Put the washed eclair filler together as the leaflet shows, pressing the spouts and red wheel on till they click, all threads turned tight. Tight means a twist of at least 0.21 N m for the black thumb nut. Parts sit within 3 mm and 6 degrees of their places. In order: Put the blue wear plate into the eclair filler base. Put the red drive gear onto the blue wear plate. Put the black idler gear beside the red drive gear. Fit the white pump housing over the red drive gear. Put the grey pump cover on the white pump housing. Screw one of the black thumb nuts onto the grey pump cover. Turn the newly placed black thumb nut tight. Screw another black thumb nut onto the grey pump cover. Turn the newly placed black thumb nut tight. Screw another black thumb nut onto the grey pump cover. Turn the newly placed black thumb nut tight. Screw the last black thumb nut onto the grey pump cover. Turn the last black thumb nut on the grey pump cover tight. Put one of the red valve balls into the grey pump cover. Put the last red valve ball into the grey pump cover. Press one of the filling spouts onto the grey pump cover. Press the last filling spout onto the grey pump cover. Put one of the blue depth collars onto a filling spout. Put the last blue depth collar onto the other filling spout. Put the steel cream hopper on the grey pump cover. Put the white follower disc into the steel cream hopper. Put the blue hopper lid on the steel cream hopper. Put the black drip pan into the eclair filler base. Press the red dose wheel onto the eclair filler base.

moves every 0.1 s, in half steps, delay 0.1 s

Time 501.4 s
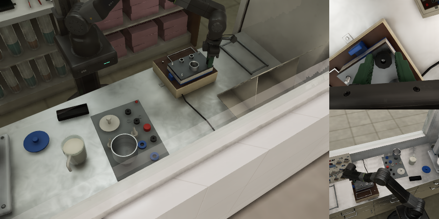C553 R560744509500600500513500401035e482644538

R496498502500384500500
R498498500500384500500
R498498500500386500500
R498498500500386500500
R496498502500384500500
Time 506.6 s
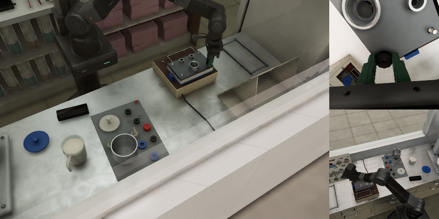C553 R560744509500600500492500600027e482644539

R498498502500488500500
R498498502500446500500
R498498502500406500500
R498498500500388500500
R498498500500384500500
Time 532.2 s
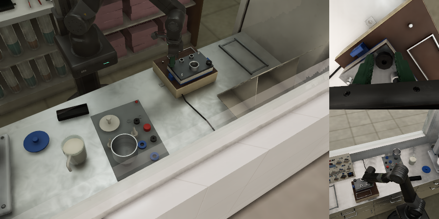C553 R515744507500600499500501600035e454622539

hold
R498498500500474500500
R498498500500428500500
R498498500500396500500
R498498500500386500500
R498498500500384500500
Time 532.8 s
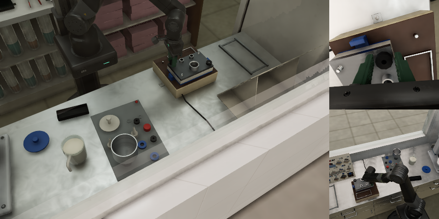C553 R515744507500600499455501589035e454622539

R498498498500384500500
R498498498500386500500
R498500500500386500500
R498500502500384500500
R498498502500384500500
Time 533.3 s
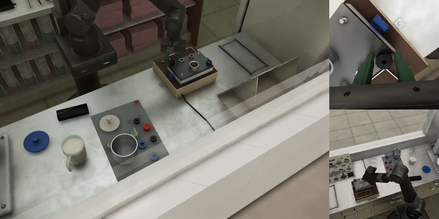C553 R515744507501600500400501502035e454622539

R498498500500384500500
R498498500500386500500
R498500500500386500500
R498500502500384500500
R498498502500384500500
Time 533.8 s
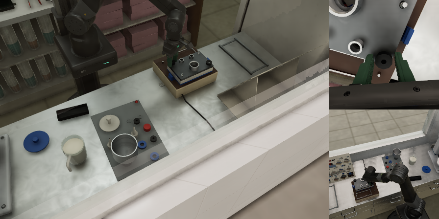C553 R515744507501600500443501418035e454622539

R498498500500386500500
R496498500498386500500
R496500500498384500500
R498498502500384500500
R498498500500386500500
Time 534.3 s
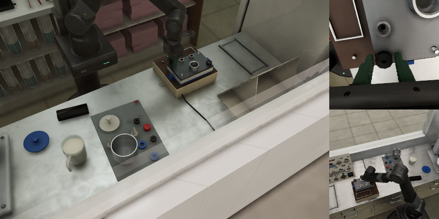C553 R515744507500600500546500411035e454622539

R498500500500386500500
R496500500500384500500
R496498500500384500500
R496498500500386498500
R498498500500386498500
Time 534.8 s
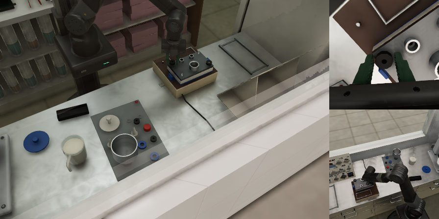C553 R515744507499600500599501511035e455622539

R498498500500384500500
R498498500500410500500
R498500500500458500500
R498500500500490500500
hold
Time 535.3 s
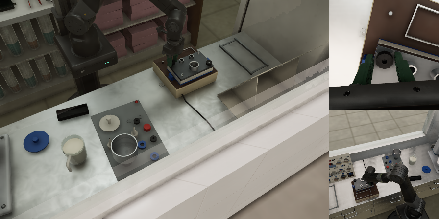C553 R515744507500600500559500581035e455622539

hold
R496498500500500498465
hold
R498498500500500500500
R498498502
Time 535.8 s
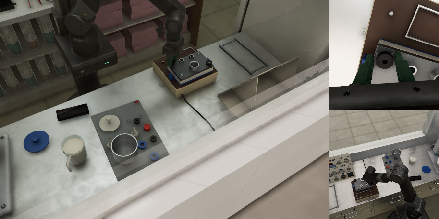C553 R515744507500600500558500581035e454622539

hold
hold
R496498500500526500500
R496498500500572500500
R496498500500604500500
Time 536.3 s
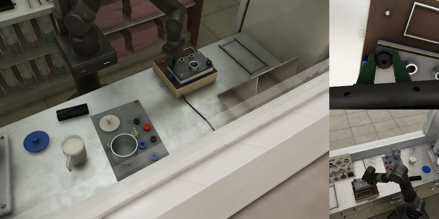C553 R515744507500600500564500577027e454622539

R496498500500614500500
R496498500500616500500
R496498500502616500500
R496498500502614500500
R496498500500614500500
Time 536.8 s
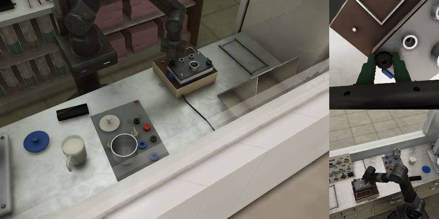C553 R515744507500600501596500473027e454622539

R496498500500616500500
R496498500500616500500
R496498500502616500500
R498498502502616500500
R498498500502614500500
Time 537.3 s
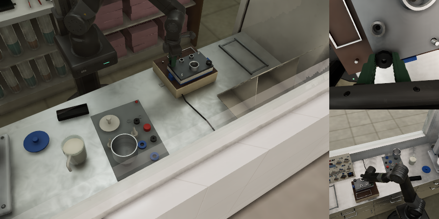C553 R515744507501600500520500402026e454622539

R498498500502614500500
R498498500502616500500
R498498500502616500500
R498498500502616500500
R498498500502616498500
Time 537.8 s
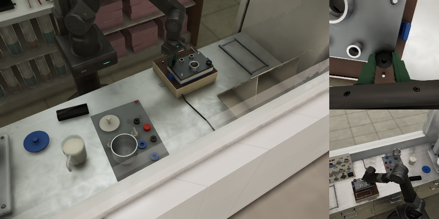C553 R515744508501600499423500436026e454622539

R498498500502614498500
R498498500502614498500
R496498498502616498500
R496498498502616498500
R496498498500616498500
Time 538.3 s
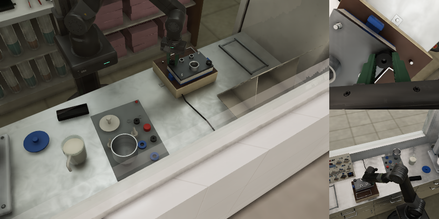C553 R515744508500600500408501538026e454622539

R496498498500616500500
R496498500500616500500
R496498500500614500500
R496498500500588500500
R494498500500544500500
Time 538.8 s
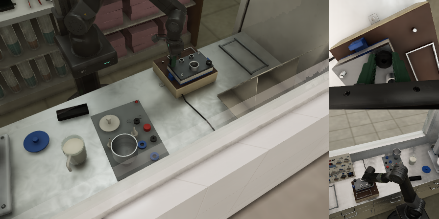C553 R515744507500600500489500599026e455622539

hold
hold
R498498500500500500500
hold
hold
hold
R496498500500500500510
R496498500500500500509
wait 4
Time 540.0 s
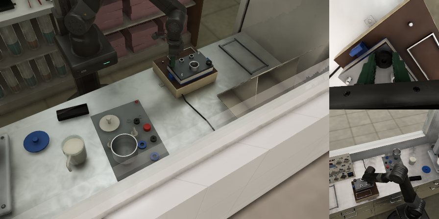C553 R515744507500600500500500600026e455622539

hold
hold
R500498502500496500500
R498498502500460498500
R496500500500414498500
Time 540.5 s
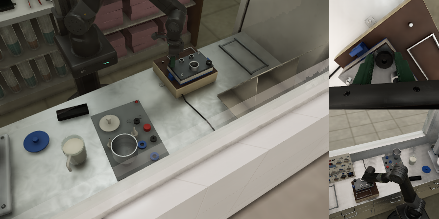C553 R515744507500600500499500600035e455623539

R494500500498390500500
R496498500498386500500
R498498500500386500500
R498498500500384500500
R498498500500384500500
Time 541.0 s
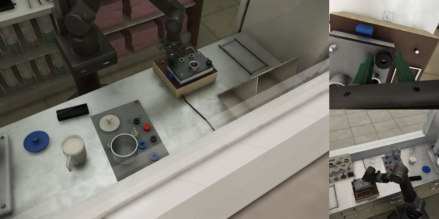C553 R515744507501600499418501557035e454622539

R496498500500386500500
R496498500500386500500
R498498502500384500500
R498498500500384500500
R498498500500384500500
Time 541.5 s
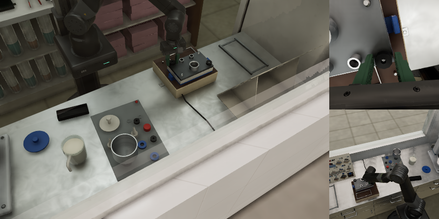C553 R515744508501600500412501453035e454622539

R498498500498386500500
R498498500498386500500
R496498500500384500500
R496498500500384500500
R498498500500386500500
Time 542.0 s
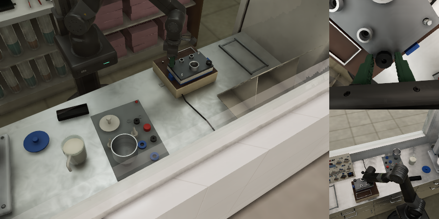C553 R515744507500600500500500400035e454622539

R498498500500386500500
R498498500500384498500
R498498500498384498500
R498498500498386500500
R498498502498386500500
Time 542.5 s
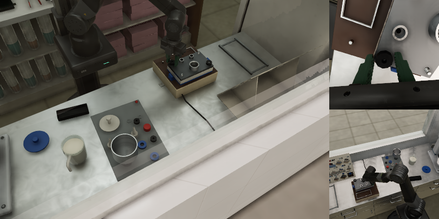C553 R515744507501600500589500454035e454622539

R498500500500384500500
R496498500500384500500
R498498500500386498500
R498498502500388498500
R496498500500424500500
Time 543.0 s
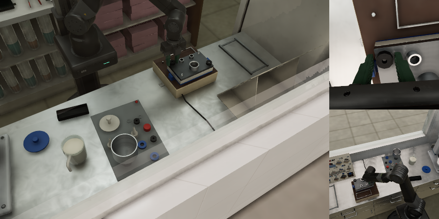C553 R515744507500600500582500557035e454622539

R496498500500470500500
hold
hold
R498498500500500500465
hold
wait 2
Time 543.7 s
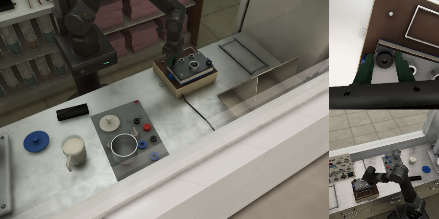C553 R515744507500600500558500581035e454622539

hold
hold
hold
hold
R498500500500518500500
R498500500500562500500
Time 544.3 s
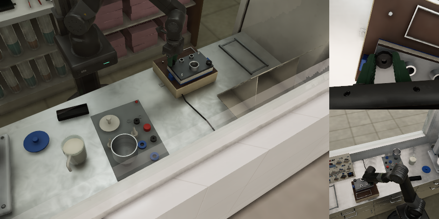C553 R515744508500600500560499580027e454622539

R498500500500600500500
R498500500500614498500
R498500500500616498500
R498500500500616500500
R498500500500614500500
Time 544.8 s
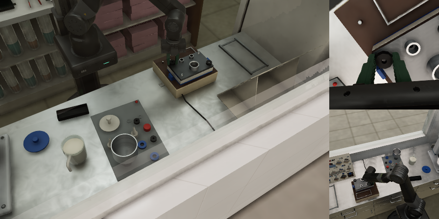C553 R515744508501600500600499498027e454622539

R498500500500614500500
R498500500500616500500
R498500500500616498500
R498500500500616498500
R498500500500616498500
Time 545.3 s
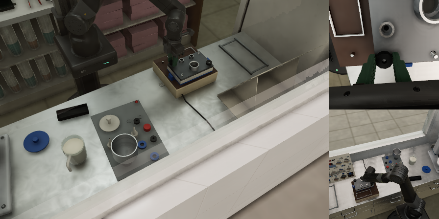C553 R515744507501600499545499411027e454622539

R498500498500614500500
R498500498500614500500
R496500500500616498500
R496500500500616498500
R496500500500616498500
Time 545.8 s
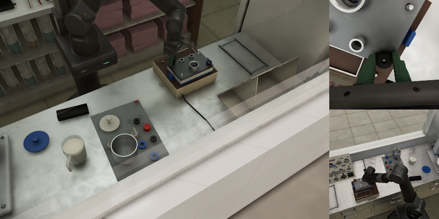C553 R515744507500600499442499419027e455622539

R496500500500616500500
R496500500500616500500
R496500500500616500500
R496500500500614500500
R496500500500614498500
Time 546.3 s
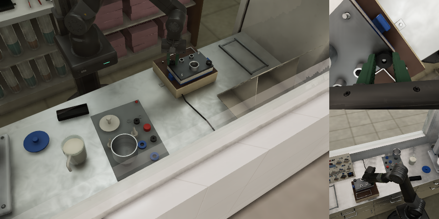C553 R515744507499600499401499514027e455622539

R496500500500616498500
R496500500500616500500
R498500500500616500500
R498500500500616498500
R498500500500596498500
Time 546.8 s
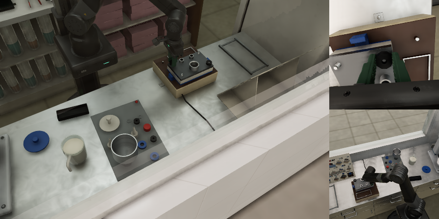C553 R515744507500600500467500594026e455622539

R498500500500552500500
hold
R498500500500502498500
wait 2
R498500500500500500510
R498500500500500500509
hold
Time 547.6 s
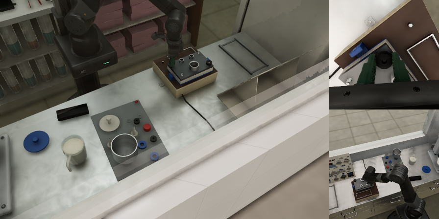C553 R515744507500600500500500600026e455622539

hold
hold
hold
R498498500500482500500
R498498500500438500500
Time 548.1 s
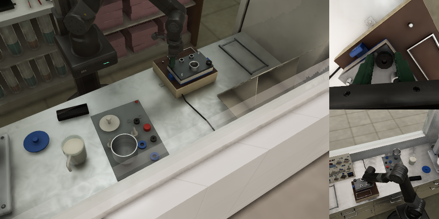C553 R515744507500600500500500600035e455623539

R498498500500400500500
R496498500500386500500
R496498500500384500500
R498498500500386500500
R498498500500386500500
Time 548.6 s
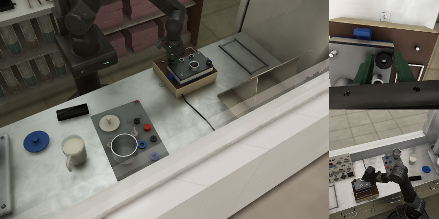C553 R515744507499600500425500566035e455622539

R498498500500384500500
R498498500500384500500
R498500500500386500500
R498500500500386500500
R498498500500384500500
